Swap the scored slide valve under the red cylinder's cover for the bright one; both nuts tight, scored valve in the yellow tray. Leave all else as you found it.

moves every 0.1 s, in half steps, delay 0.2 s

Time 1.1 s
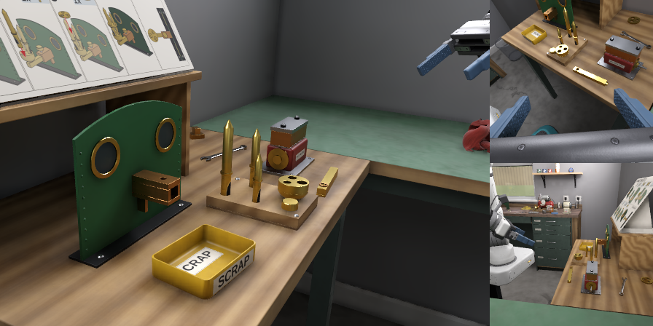C519 R591523454426560471471509595110e634440391

hold
R476504505501508502500
R442510515504522505500
R413514523507536509500
R405514525510546512500
R406512527511552516500
R410510528509554518500
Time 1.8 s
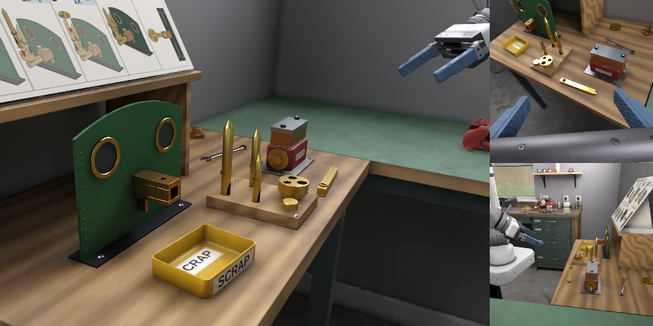C519 R579525457420558486487506599110e633439389

R415510529507554519500
R415510529508550521500
R420510525507544519500
R425512522506534515500
R446508515505522509500
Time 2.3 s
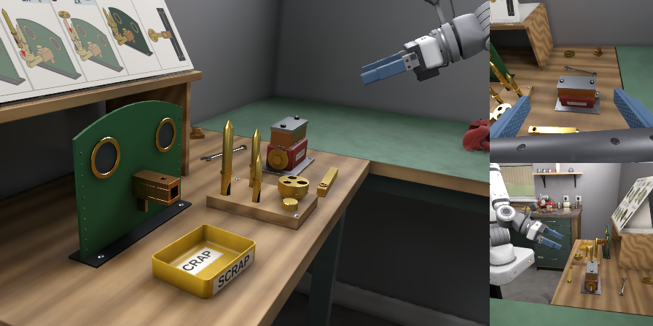C519 R556528464414544527530500595110e632439384

hold
R494500502
R502500499
hold
R497502503499500496460
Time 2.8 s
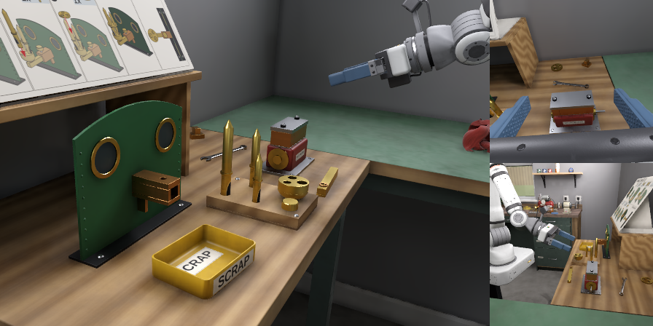C519 R547530466416539539542500591110e628439387

R484512515494498481460
R472522525491494463460
R470524527490492457460
R479518523492494459460
R487514518491494463460
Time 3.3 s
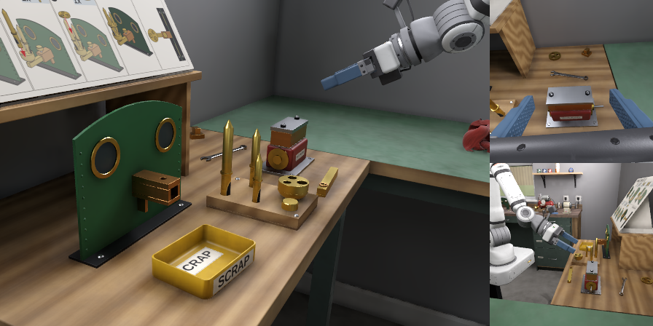C519 R544533470423554535539497592094e627440389

R490512515493494467460
R491514513491494467460
R491514511490494465460
R487516514489492462463
R488518518487490456500
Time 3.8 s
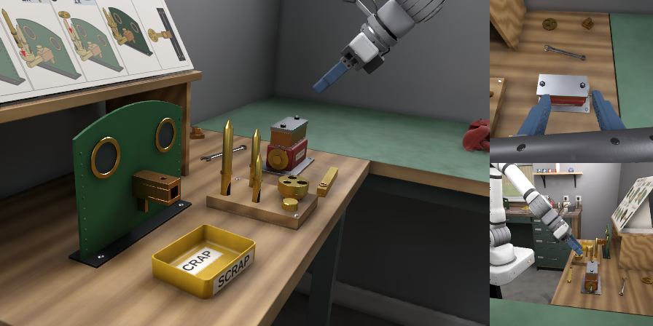C519 R540536474441577526532492594049e622441394

R489518520486488452500
R488516522484488451500
R486516523484486451500
R482516526482486453500
R480514524484488459500
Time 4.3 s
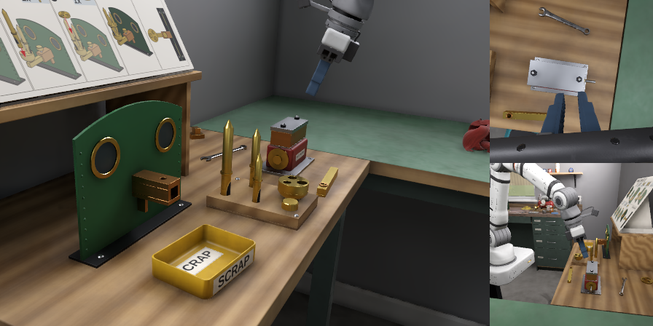C519 R536540479474596511520494598017e610445405

R481512522487492468500
R487508514493494481500
hold
hold
hold
